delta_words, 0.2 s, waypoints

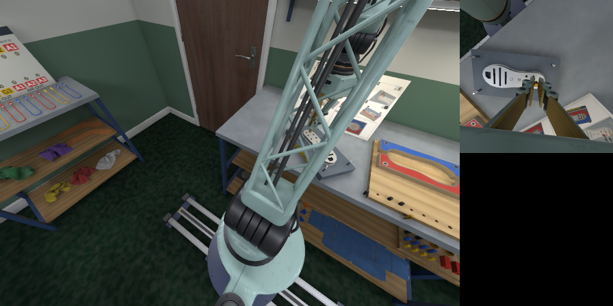R 399 478 574, 2 100 -2, -23 2 97, 10. Base. Camera 595, 0 77 63, 100 0 0

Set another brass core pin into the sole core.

R left 8 down 19 away 10 tipaway 1 ccw 2 tipleft 1 close 10 B500500500
